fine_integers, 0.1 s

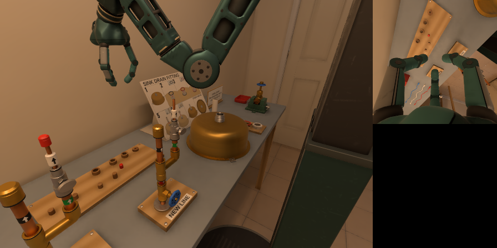R 430 177 342, 0 0 -100, -100 1 0, 36, tips 0 -26 152, 23 13 152, -22 13 152. Base. Camera -49 510 467, 51 -74 -44, -82 -57 1
43048,17675,34203,22095,-22285,6,3563,0,-2612,15211,2288,1321,15237,-2235,1290,15222,0,0,0

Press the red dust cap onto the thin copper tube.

43409,17870,32193,22384,-21993,7,3534,0,-2569,15212,2323,1333,15254,-2201,1280,15221,21,0,-1
